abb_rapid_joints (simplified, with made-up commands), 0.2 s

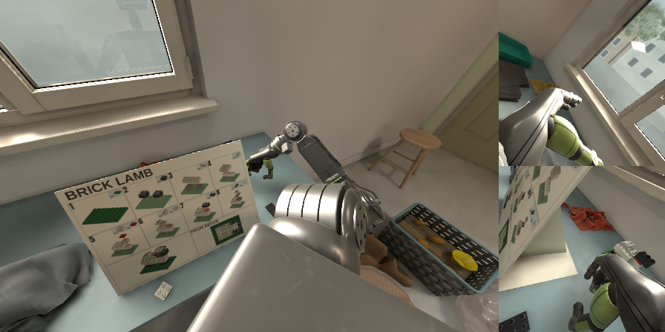R joints -32 41 58 115 90 -91 -23, 257 -449 807, -7 28 -96, 96 29 2, 27, tips 16 18 106, 16 76 108, 6 43 74, -10 40 66, -22 39 59. L joints 30 31 1 134 33 -71 100, 510 203 1088, 62 -77 -12, -78 -62 -2, 96, tips 15 12 123, 21 -106 124, 4 -106 125, -13 -107 122, -28 -104 102. Torso joints 309. Head -59 44. Camera 62 -71 1282, 37 -62 -70, -86 -52 0
T_ROB_R: MoveAbsJ [-32.4,41.4,58.0,114.7,89.9,-90.5,-22.7], v10, fine, tool0;
T_ROB_R: g_MoveTo 27.2;
T_ROB_R: Set_thumb [16.1,17.6,106.3];
T_ROB_R: Set_index [16.1,76.3,107.6];
T_ROB_R: Set_middle [6.1,43.3,74.1];
T_ROB_R: Set_ring [-9.8,39.8,66.0];
T_ROB_R: Set_little [-21.6,39.2,59.4];
T_ROB_L: MoveAbsJ [29.5,30.8,1.4,133.8,32.5,-70.9,100.0], v10, fine, tool0;
T_ROB_L: g_MoveTo 96.0;
T_ROB_L: Set_thumb [15.0,12.0,123.1];
T_ROB_L: Set_index [21.1,-105.6,124.2];
T_ROB_L: Set_middle [4.0,-106.2,125.3];
T_ROB_L: Set_ring [-12.6,-106.9,121.5];
T_ROB_L: Set_little [-28.1,-104.4,102.2];
Set_torso [309.4];
Set_head [-58.9,44.0];

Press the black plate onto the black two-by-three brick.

T_ROB_R: MoveAbsJ [-35.9,38.2,60.4,118.3,92.0,-94.0,-31.3], v200, fine, tool0;
T_ROB_R: Set_thumb [15.9,17.4,106.3];
T_ROB_R: Set_index [15.8,76.4,107.6];
T_ROB_R: Set_middle [6.1,43.3,74.2];
T_ROB_R: Set_ring [-9.8,39.9,65.9];
T_ROB_R: Set_little [-21.4,39.2,59.5];
